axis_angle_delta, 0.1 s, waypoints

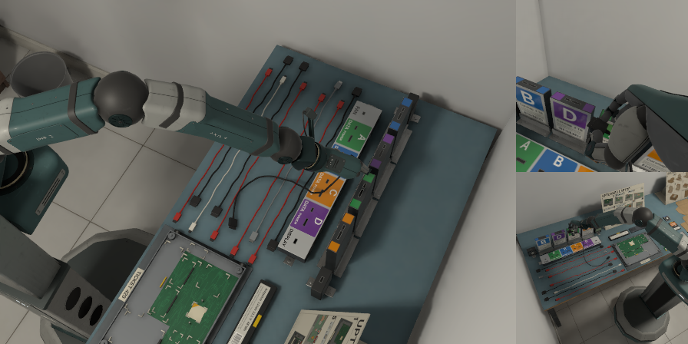R 421 -672 171, 48 -5 -88, -12 -99 -1, 10, tips 19 29 107, 18 63 108, 6 45 62. Base. Camera -221 -807 1431, 38 24 -89, 39 -92 -7

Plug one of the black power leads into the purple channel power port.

position: 1.1 -4.0 0.5; rotation: -0.13 -0.23 0.96 1.5; gripper: 0.0; thumb: 0.0 1.1 -0.5; index: 0.2 -1.2 -0.6; middle: 0.0 -0.1 0.1
base: 0.0 0.0 0.0
